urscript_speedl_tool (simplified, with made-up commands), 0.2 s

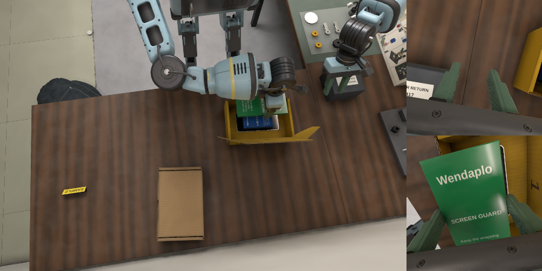R 224 890 363, 1 100 0, 6 0 -100, 86. L 454 864 399, 4 90 -42, -99 -1 -13, 40. Base. Camera 1008, 1 96 26, 100 -1 0

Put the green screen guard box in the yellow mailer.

right: speedl(in_tool([-0.003, 0.091, 0.052, 0.00, 0.00, 0.00]), a=5)
right: rq_move(60)
left: speedl(in_tool([0.000, 0.000, 0.000, 0.00, 0.00, 0.00]), a=5)
left: rq_move(163)
set_base([0.000, 0.000, 0.00])
